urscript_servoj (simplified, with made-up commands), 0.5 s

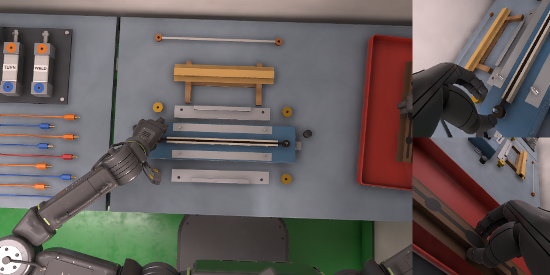R joints 109 60 -126 62 138 -78 -94, 519 -433 56, -2 -12 -99, 9 99 -12, 17, tips 13 23 105, 19 53 105, 5 52 106, -8 36 47, -18 35 43. L joints 118 82 -117 136 73 -55 34, 421 243 93, 0 0 -100, -90 43 0, 32, tips 13 -17 104, 20 -62 105, 6 -62 105, -8 -34 56, -18 -33 50. Torso joints 600. Base. Camera 300 108 1240, 11 1 -99, 3 -100 0
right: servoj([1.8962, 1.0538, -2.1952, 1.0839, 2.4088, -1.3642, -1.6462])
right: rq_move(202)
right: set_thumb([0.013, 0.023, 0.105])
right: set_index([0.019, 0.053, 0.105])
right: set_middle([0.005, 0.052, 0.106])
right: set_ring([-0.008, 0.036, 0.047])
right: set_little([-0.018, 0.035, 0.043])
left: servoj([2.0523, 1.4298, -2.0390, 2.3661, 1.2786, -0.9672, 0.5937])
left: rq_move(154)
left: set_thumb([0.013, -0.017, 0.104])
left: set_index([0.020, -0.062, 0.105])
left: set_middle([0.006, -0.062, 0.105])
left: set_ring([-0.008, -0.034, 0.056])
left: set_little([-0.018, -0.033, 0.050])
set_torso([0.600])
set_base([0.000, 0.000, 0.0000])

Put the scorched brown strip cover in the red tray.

right: servoj([1.8050, 1.0512, -2.1733, 1.0838, 2.4051, -1.2906, -1.6805])
right: rq_move(205)
right: set_thumb([0.012, 0.023, 0.105])
right: set_ring([-0.009, 0.037, 0.047])
right: set_little([-0.018, 0.034, 0.044])
left: set_index([0.020, -0.061, 0.105])
left: set_ring([-0.009, -0.034, 0.056])
left: set_little([-0.018, -0.033, 0.051])
set_base([0.000, 0.000, -0.0002])
